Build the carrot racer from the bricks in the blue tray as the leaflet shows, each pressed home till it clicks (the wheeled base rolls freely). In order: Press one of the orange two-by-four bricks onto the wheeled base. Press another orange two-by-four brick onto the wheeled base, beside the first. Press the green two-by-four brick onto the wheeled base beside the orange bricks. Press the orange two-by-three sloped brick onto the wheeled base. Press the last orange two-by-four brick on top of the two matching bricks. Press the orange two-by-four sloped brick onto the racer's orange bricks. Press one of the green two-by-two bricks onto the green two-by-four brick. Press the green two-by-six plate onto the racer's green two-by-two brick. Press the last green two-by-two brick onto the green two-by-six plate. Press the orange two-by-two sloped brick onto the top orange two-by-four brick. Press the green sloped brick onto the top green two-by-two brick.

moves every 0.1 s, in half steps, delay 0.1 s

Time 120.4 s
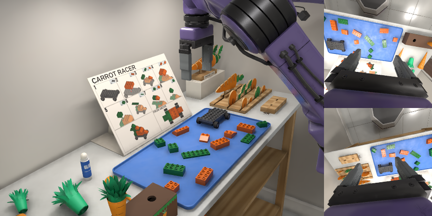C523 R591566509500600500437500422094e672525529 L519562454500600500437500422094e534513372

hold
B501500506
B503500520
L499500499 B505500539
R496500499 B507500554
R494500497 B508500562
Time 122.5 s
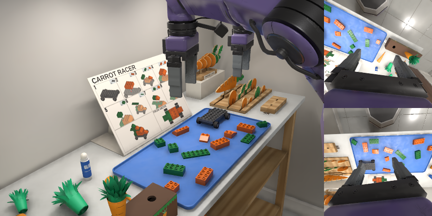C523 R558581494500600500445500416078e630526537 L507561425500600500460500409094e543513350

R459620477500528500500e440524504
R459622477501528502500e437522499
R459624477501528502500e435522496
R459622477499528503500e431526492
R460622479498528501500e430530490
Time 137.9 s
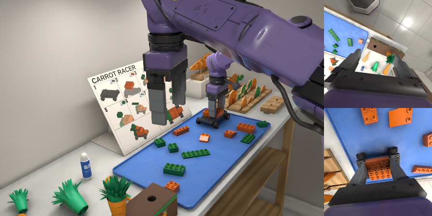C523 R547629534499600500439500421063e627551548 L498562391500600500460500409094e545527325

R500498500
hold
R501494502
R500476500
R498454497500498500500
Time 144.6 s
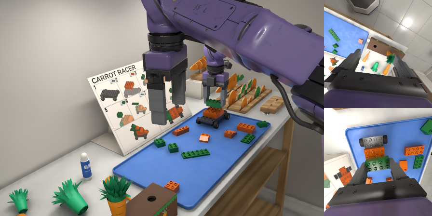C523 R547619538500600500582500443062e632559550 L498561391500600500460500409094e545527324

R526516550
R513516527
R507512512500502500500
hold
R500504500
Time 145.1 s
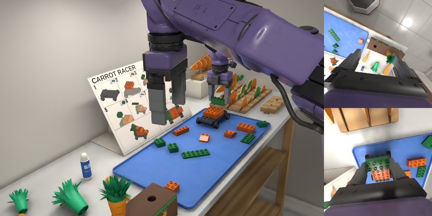C523 R552622547500600500580500439062e635560550 L498562391500600500460500409094e545527324

hold
hold
hold
R499508498
R500518496
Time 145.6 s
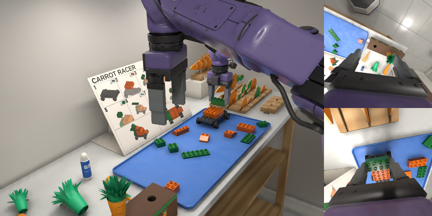C523 R552622547500600500579500439062e635560550 L498561391500600500460500409094e545527324

R499526494e498514501
R497526495
R498522497
R499516498
R500510500
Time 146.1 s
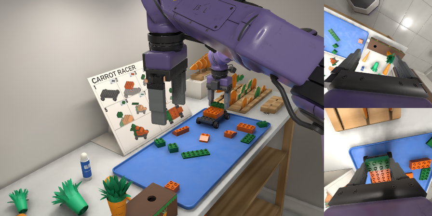C523 R551628546500600500579500439062e634563550 L498561391500600500460500409094e545527325

R500510500
R500512500
R500516500
R500524500
R501534502
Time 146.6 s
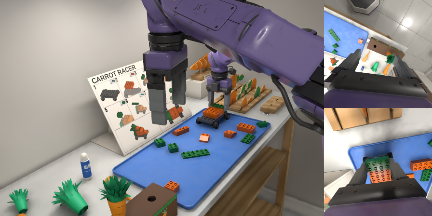C523 R551629545499600500579501439062e634563550 L498561390500600500460500409094e545527325

hold
R502530503
hold
hold
R504514502
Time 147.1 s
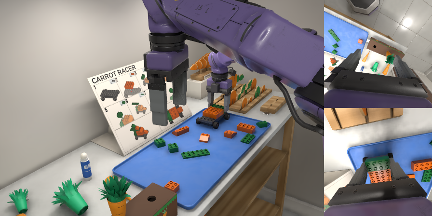C523 R551629545499600500579501439062e634563550 L498561390500600500460500409094e545527324

R504504502499500498513
R504500502
hold
R501498502
hold
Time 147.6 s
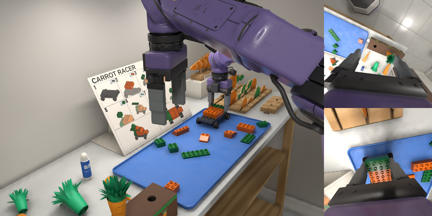C523 R551629546499600500579500439075e635563551 L498561391500600500460500409094e545527325

hold
R500496500
R500482500
R501462497
R500440488
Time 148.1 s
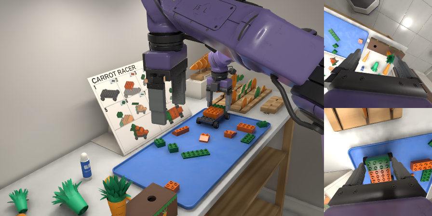C523 R551625546500600500579500439075e635562550 L498561391500600500460500409094e545527325

R503430473
R505438440500502500500
R507458408500502500470e495488499
R509486384
R512512376
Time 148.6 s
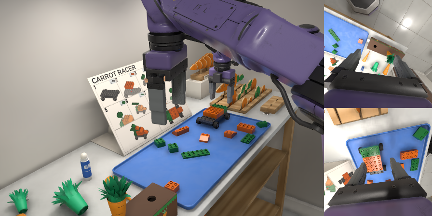C523 R552616532500600500579501439045e634558550 L498561391500600500460500409094e545526324

R512534376
R511546383
R510552397
R508552417
R506548441e470512496
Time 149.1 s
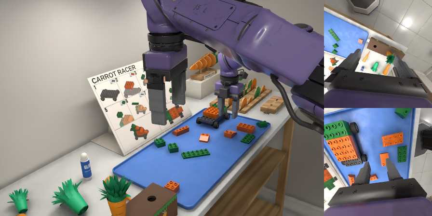C523 R554625509500600501579501439045e627558549 L498562391500600500460500409094e545526324

R504542463e477516497
R502526480e491514501
R502512492500502500500
R501504497
hold
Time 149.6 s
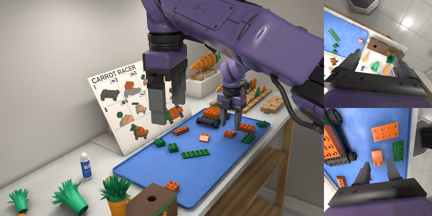C523 R555630504500600500578500438045e624560549 L498561391500600500460500409094e545527324

hold
hold
R499516498
R498532497500500500495
R498540497
R499536498
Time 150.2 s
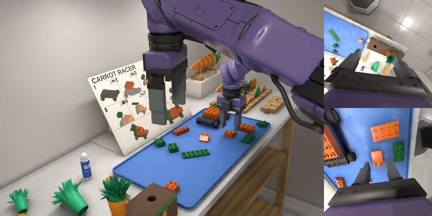C523 R555633503500600500578500438040e623561549 L498561391500600500460500409094e545527324

R500522500
R500510500498500501460
hold
hold
hold
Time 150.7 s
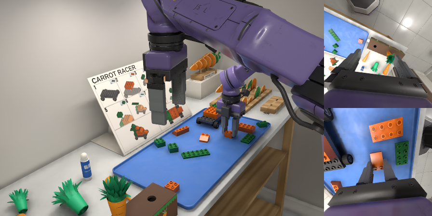C523 R554637503500600500578500438030e622562549 L498561391500600500460500409094e545527324

R500498500
R500478500
R498458501500502500500
R496450505500514500500
R493458508500532500500e503482498
R490470515500554500500e501486497
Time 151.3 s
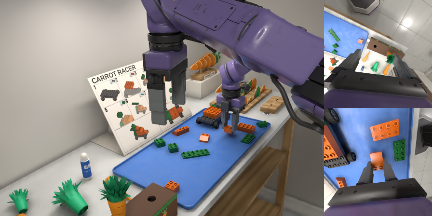C523 R554630504500600500574500432030e623559549 L498562391500600500460500409094e545527324

R484476521500574500500e502486499
R480478525500592500500e495482496
R477478527500602500500e493480495
R474478531500608500500e492476493
R473478534500610500500e492476493
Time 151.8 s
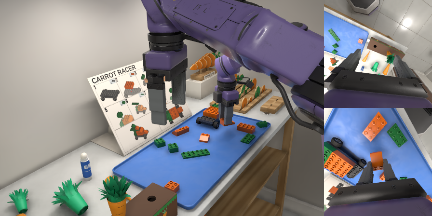C523 R550625509500600500517500401030e623555548 L498561391500600500460500409094e545527324

R471480538500612500500e492476493
R469480539500612500500e489478493
R471482538500612500500e488478491
R472486535500612500500e488476491
R473488534501612502500e490474490
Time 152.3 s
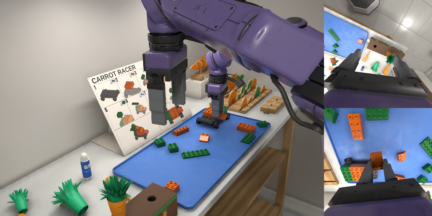C523 R543621518500600499432500426030e620550546 L498562391500600500460500409094e545527324

R475490533501612502500e487476489
R478492529501612502500e487478489
R478494526500612500500e487478489
R482496524500612500500e484478488
R482500522500612500500e486478487
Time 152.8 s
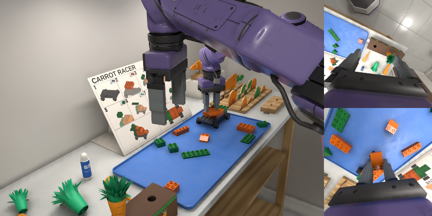C523 R538620524500600500400500500030e618545544 L498561391500600500460500409094e545527324

R488502519500604500500e486478487
R488504516501596502500e489482488
R493506511501578502500
R494510506501558502500
R497510502500534500500e489482488
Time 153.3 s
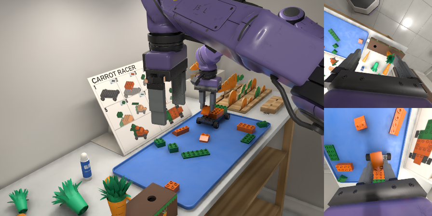C523 R536621526500600500416500555030e615541541 L498562391500600500460500409094e545527325

R498508501e491482489
R500504500500506500500
hold
hold
hold
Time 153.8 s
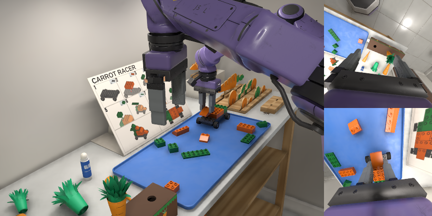C523 R536622526500600500421500561030e614539540 L498562391500600500460500409094e545527325

R503502505
R504506507500498500500e501494497
R506512506e500490496
R504516502e494490494
R504520502
R502522503
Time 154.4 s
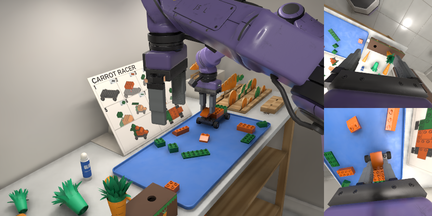C523 R537624527500600500420500560030e614538539 L498561391500600500460500409094e545527324

R502520503
R501516502
R500512500
R500510500
R500512500
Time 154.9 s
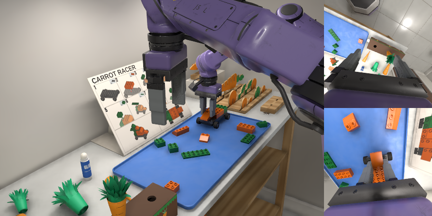C523 R537628528500600500420500560030e613539540 L498562391500600500460500409094e545527324

R500514500
R501520502
R501526502
hold
hold
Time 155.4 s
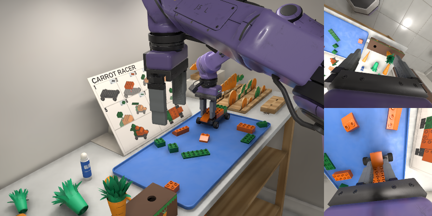C523 R537629527499600500420499560030e612539540 L498561391500600500460500409094e545527324

hold
hold
hold
R502510503
R502502503
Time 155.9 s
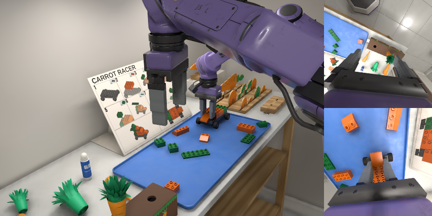C523 R537629527499600500420499560030e612539540 L498561390500600500460500409094e545527324

hold
R501500502499500498513
hold
hold
hold
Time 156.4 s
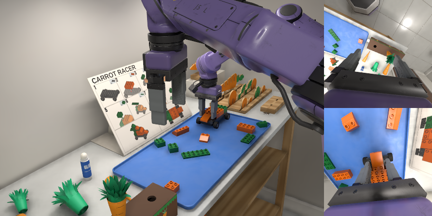C523 R537629528500600500420500560043e612539539 L498561391500600500460500409094e545527324

R500496500
R502480499
R503464498500498500500
R515458494500486500500e522472494
R532462488500472500503
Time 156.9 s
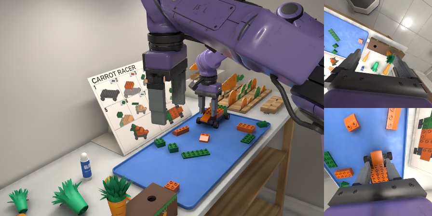C523 R538624527500600500418500557043e614536539 L498562391500600500460500409094e545527324

R554476481500452500500
R568488475500436500500
R582500469500420500500e574520529
R587506466500410500500e578534531
R587512464501404497500e575542531
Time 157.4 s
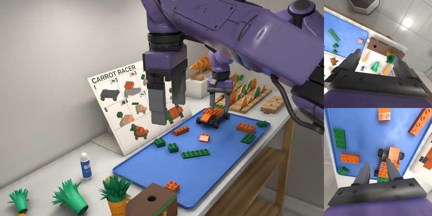C523 R552622522499600500401499515046e628537543 L498561391500600500460500409094e545527325

R584516466501402497500e573548527
R579520469501402497500e567554524
R570522473499402498500e561550518
R559524478499408498500e549546513
R547526482500416500500e540542509
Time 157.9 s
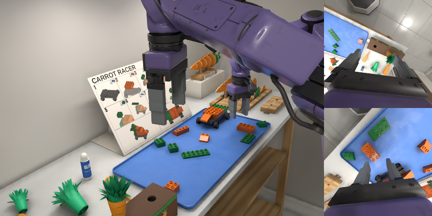C523 R568626516500600500416500446046e642548548 L498561391500600500460500409094e545527325

R533526486500432500500e525534507
R522524490500448500500e514522504
R511516496499470498500e504514502
Re500504500
R500502500500496500500
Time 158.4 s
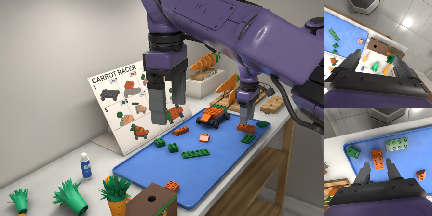C523 R573630514500600500440500420046e646553549 L498561391500600500460500409094e545527324

hold
hold
hold
R499516498
R499532498500500500494
R499540498
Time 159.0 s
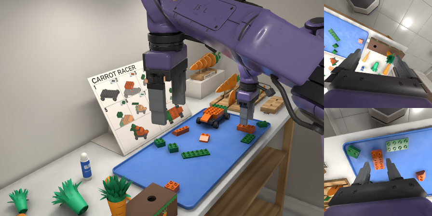C523 R573631514500600500440500420046e645553549 L498561391500600500460500409094e545527325

R500536500
R500524500
hold
hold
R500500500500500500460
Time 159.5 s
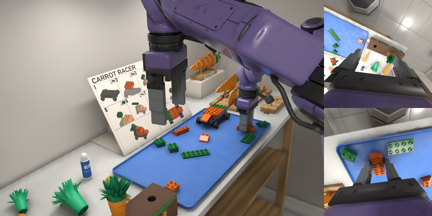C523 R572637514500600500440500420040e643553549 L498561391500600500460500409094e545527325

hold
hold
hold
R502494499
R500476500
R498454501
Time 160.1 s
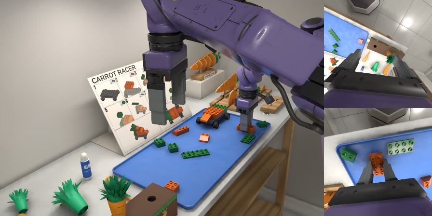C523 R573637514500600500440500420030e643553549 L498562391500600500460500409094e545527325

R486440515e510490497
R468438532e495482496
R447442556e475472493
R428448571502502499500e462468494
R418456582
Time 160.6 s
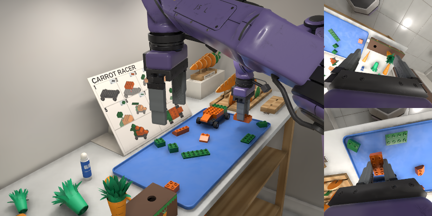C523 R567625520500600500440500420030e642549548 L498561391500600500460500409094e545527324

R417464585
R423474579
R433486568
R449502552501502502500
R465514536
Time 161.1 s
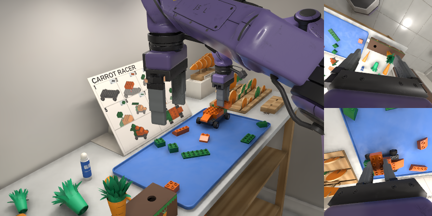C523 R549619537501600500440500420030e630544546 L498562391500600500460500409094e545527324

R480516521
R492512509
hold
hold
hold
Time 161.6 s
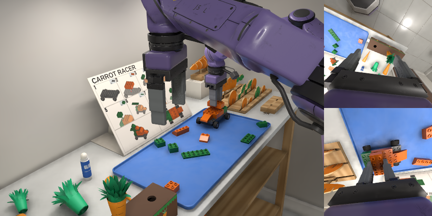C523 R547621540500600500439500421030e628544546 L498561391500600500460500409094e545527325

hold
R498506501
R497510502
R497514502e495512503
R498514501
R500516500
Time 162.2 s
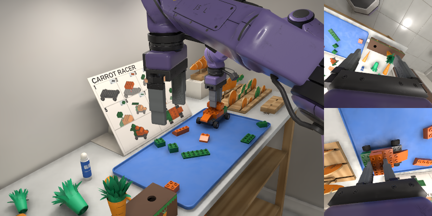C523 R546623540500600500439500421030e627546546 L498562391500600500460500409094e545527325

R500518500
R500524500
R503534501
R504536502
hold
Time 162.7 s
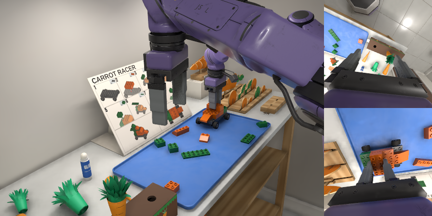C523 R546625539499600501439500421031e626546546 L498561390500600500460500409094e545527324

hold
hold
hold
R505516504498500497500
R505504504498500497513
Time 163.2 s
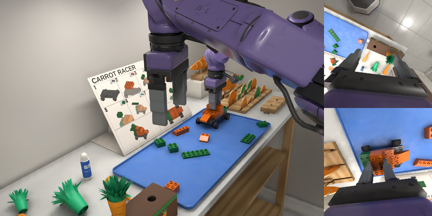C523 R546625540499600501439500421030e627546546 L498562390500600500460500409094e545527324

R504500502
R501498502
hold
R501490497
R502474499
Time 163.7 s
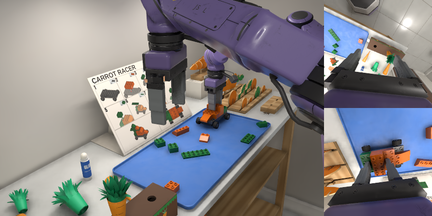C523 R546625540500600500439500421043e627546546 L498561391500600500460500409094e545527325

R496456498
R479450487500504500500
R455460470500508500529e458478483
R429480453500512500500e428480475
R411502441500514500500e406484464
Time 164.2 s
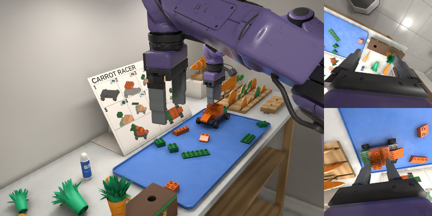C523 R540616536500600500436500423072e621541544 L498561391500600500460500409094e545527325

R400518435500516500500e392492456
R396528431500518500500e389504448
R398534432501518502500e393514446
R402538434499518503500
R415542445499516503500
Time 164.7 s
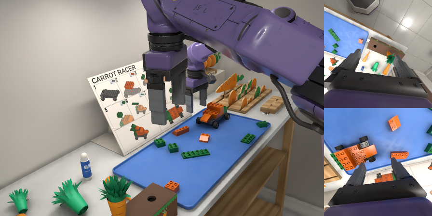C523 R521621523501600500428501431072e598542533 L498561391500600500460500409094e545527324

R430542455499516503500
R450540469501516502500
R467534480501514502500
R484524488
hold
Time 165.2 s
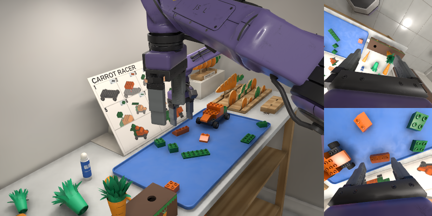C523 R509629515501600500420501439072e587547525 L498562391500600500460500409094e545527324

hold
hold
R501516502
R500530500
R500538500
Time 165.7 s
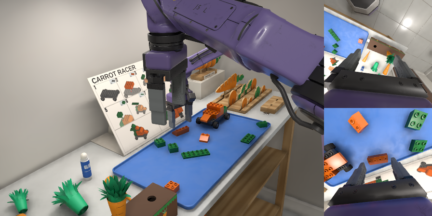C523 R509631515500600500420500440072e587548525 L498561391500600500460500409094e545527324

R500534500e495522503
R501522502
R500512500500500500460
R500504500500500500460
R502500499500500500460
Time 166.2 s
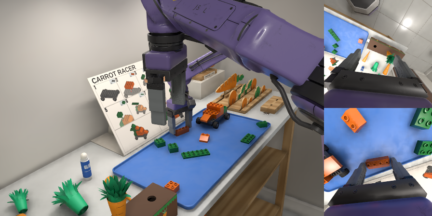C523 R508637515500600500420500440063e586551525 L498561391500600500460500409094e545527324

R502500499500500500490
R500496500500500500490
R500478500500500500490
R501456502500498500500
R512444505500486500500
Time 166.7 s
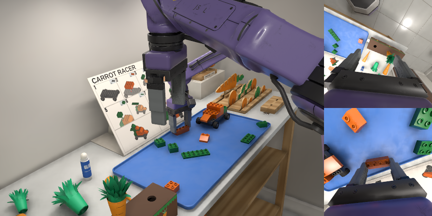C523 R509634515500600500420500440062e586549525 L498562391500600500460500409094e545527324

R523442512500468500500
R541448523500444500500e550480538
R555452531499424498500e560488548
R569456539499406498500e575496558
R575458542499396498500e581498557
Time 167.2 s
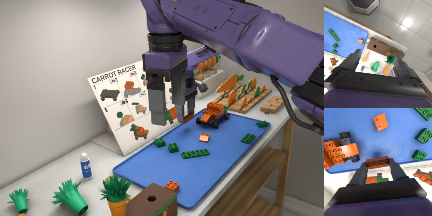C523 R519622521500600500458500409062e597545533 L498561391500600500460500409094e545527325

R578460543499388498500e586508557
R578466543499386498500e584514551
R575472542499384498500e582522545
R569478539501386497500e575524538
R561486534502392499500
